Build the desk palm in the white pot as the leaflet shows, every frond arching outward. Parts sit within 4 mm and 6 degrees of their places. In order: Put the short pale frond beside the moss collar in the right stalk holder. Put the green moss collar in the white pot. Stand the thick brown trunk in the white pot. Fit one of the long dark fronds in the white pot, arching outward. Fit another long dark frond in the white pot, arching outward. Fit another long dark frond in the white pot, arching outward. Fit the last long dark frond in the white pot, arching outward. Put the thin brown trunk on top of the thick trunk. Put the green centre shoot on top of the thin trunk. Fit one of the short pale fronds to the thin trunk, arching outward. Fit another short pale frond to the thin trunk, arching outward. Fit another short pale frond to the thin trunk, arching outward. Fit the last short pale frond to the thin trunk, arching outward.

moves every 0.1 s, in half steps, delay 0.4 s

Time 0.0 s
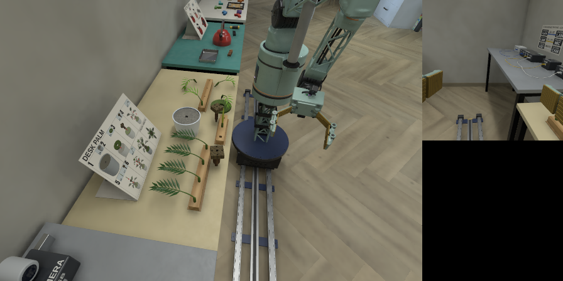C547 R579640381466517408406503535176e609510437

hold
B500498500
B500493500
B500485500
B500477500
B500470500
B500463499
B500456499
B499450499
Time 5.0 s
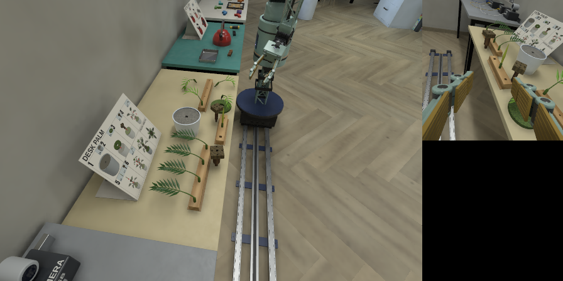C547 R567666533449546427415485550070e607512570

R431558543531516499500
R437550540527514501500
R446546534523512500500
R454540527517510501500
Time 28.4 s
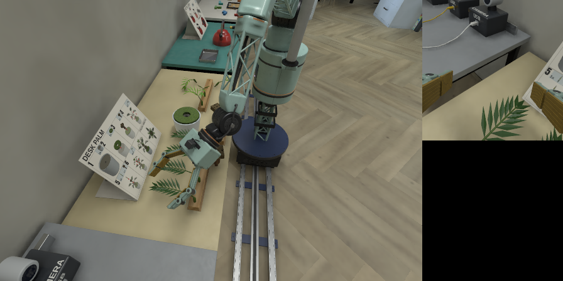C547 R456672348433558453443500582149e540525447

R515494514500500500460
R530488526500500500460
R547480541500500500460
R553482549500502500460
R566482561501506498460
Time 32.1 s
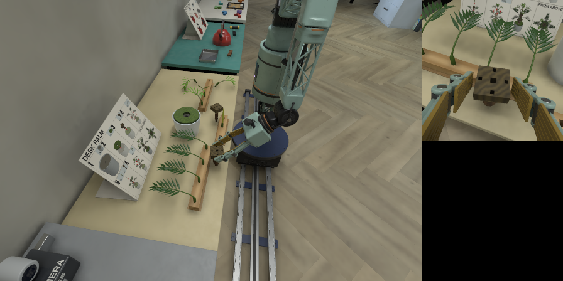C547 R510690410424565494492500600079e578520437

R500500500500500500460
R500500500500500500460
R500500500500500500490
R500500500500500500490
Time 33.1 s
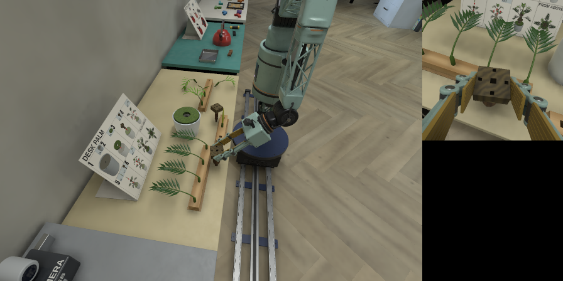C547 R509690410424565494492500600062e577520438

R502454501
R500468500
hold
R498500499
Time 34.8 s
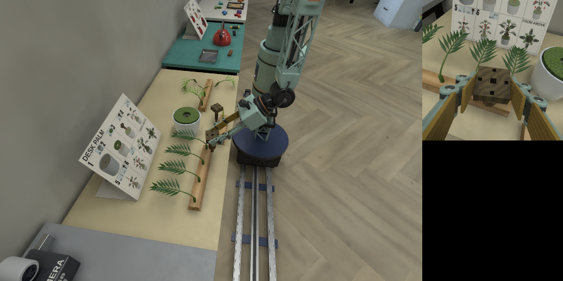C547 R503673421424565495495501600061e572503449

R443458584503516502500
R440466585503514502500
R439478582502512504500
R441486576
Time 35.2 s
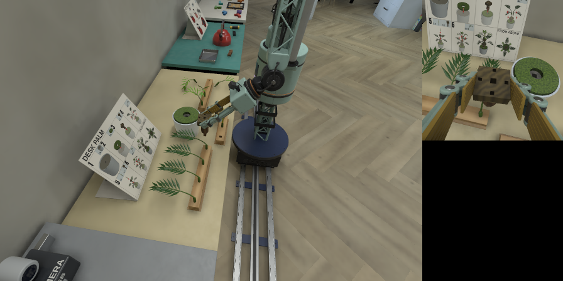C547 R493661437425566503505502600061e564490460

R446496570503506502500
R451504561
R461514548
R470522535
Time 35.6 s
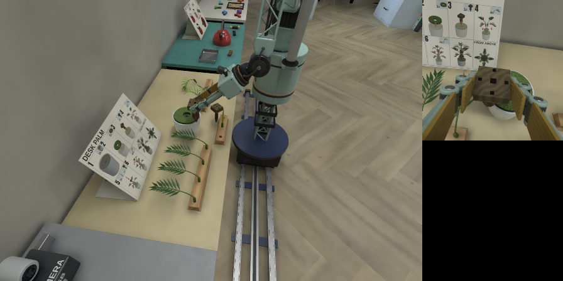C547 R481654454425566510514501599062e555483470

R484526521
R495528506
R500518500
hold
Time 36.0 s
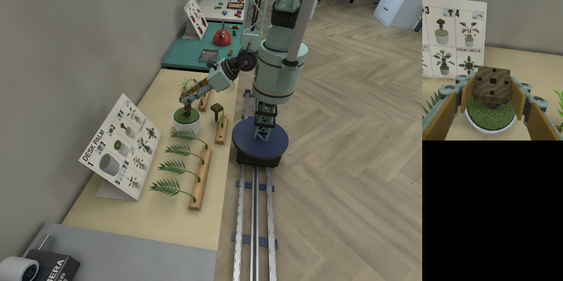C547 R471655467425565512516500599062e544483475

hold
hold
hold
hold
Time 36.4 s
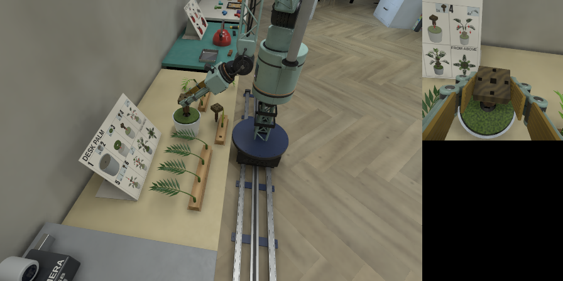C547 R469660470425564513517500599061e540488473

R501500498
R501504496499498502500
R501508496
R501510498
R502510501
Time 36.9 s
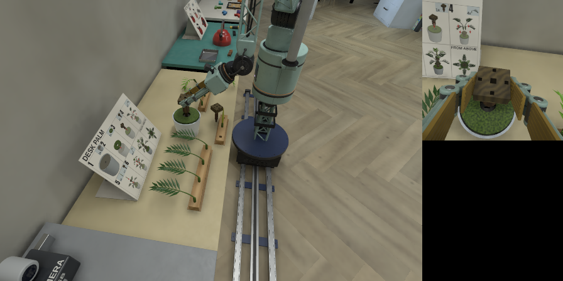C547 R469660470425565513517500599061e540488473

R500510500
R500510500
R500510500
R500510500
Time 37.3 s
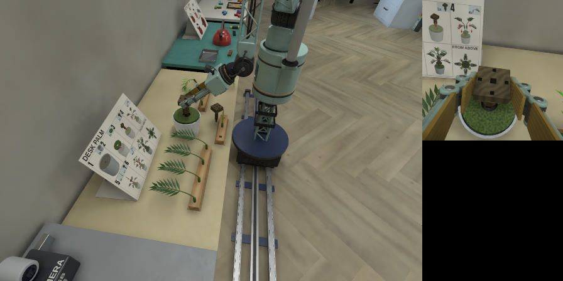C547 R469661469424564512516501599061e540490471

R500510500
R500510500
R500510500
R500510500
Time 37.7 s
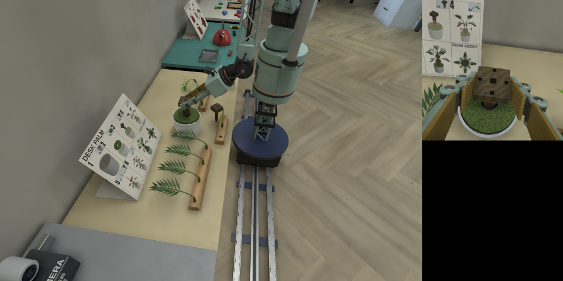C547 R469663469424564512516500599062e539492470

R500510500
R500510500
R500510500
R500510500
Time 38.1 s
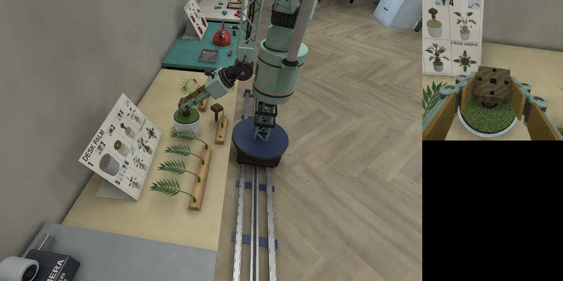C547 R469666469424564512516501599062e538494469

R500510500
hold
hold
R500502500501500498515
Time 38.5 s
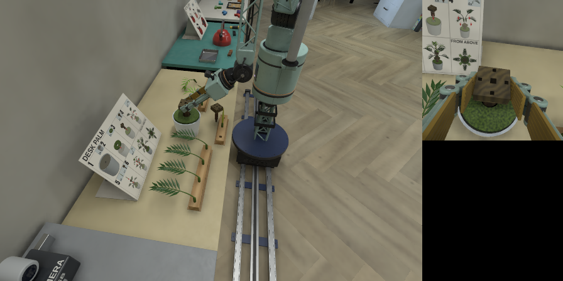C547 R469668469424564512516501599062e538496467

R500502500501500498510
hold
hold
hold
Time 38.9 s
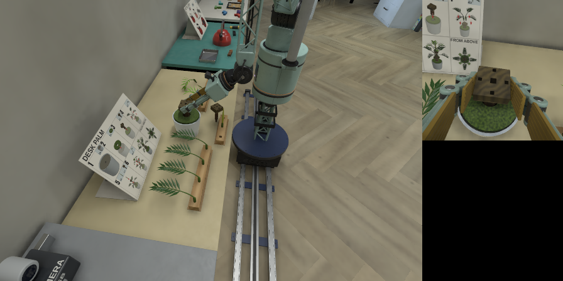C547 R469669469424564512516500599062e537497467

hold
hold
R506496499
R511490499
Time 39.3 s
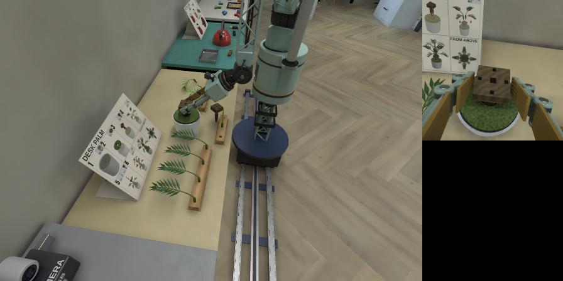C547 R469669469425564512516500599072e537497467

R524480495
R532474494
R540466493
R542464495
R535470494
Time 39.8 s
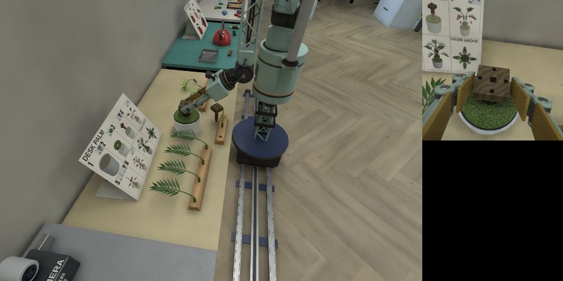C547 R470668469424564512516500599072e538496467

R522482497500502500500
R508492499
hold
hold
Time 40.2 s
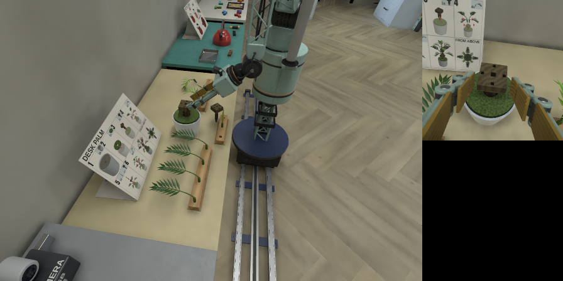C547 R479661467424564512515500599072e546490468

hold
R511508489500500500460
R521518476500500500460
R530530465500498500460
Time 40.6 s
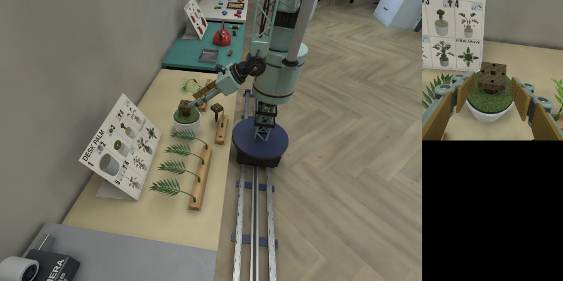C547 R480659467424564512516500599072e550487469

R530538460500496500463
R535548454500486500500
R537554448501476498500
R539558446500468497500
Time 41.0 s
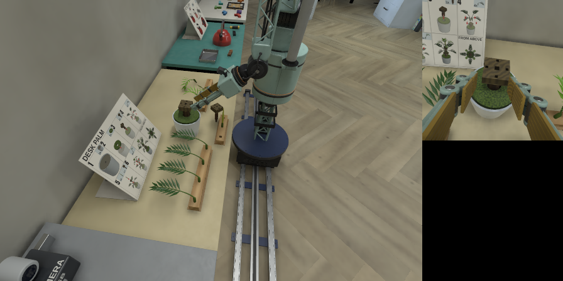C547 R483661464424564512516500599055e551489466

R540560445498466496500
R543562445496474495500
R540558442498484496500
R535552444498492496500
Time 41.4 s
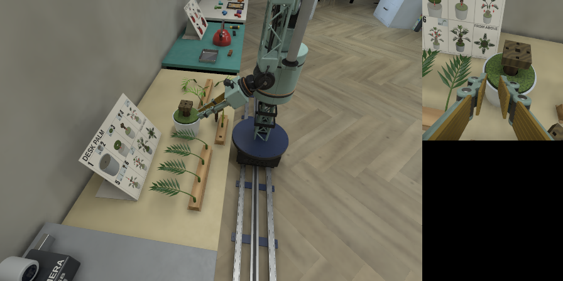C547 R490671454424564505505499600025e556498457

R532544452
R527536458
R525530461
R520522467500498497500
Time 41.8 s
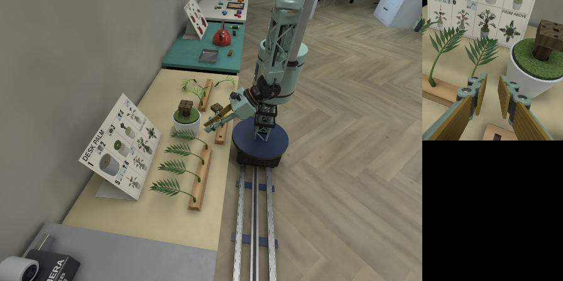C547 R498684443425565493490500600025e561509448

R516514472
R508508486
hold
hold
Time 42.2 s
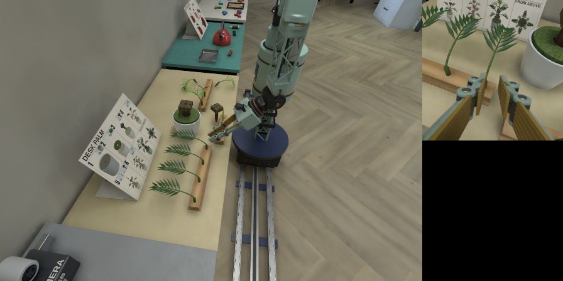C547 R504691434425566492490500600025e567517442

R500498500
hold
hold
R487512497500498500500
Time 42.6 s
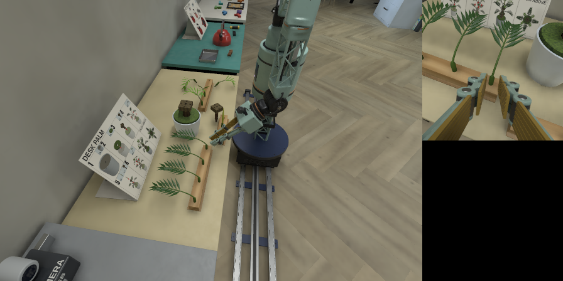C547 R505693431426566492490500599025e569519440

R474526495
R465534493
R468530496
R474524498497498500500
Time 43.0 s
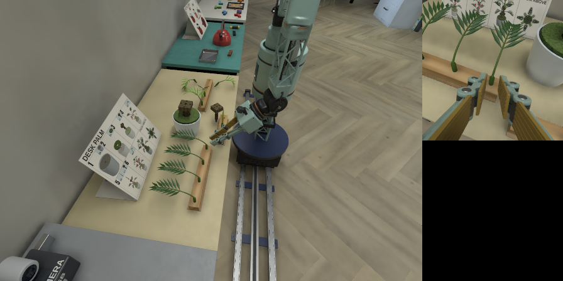C547 R505692431426567492489500599025e569518440

R481516498
R491508498
R496506499
hold
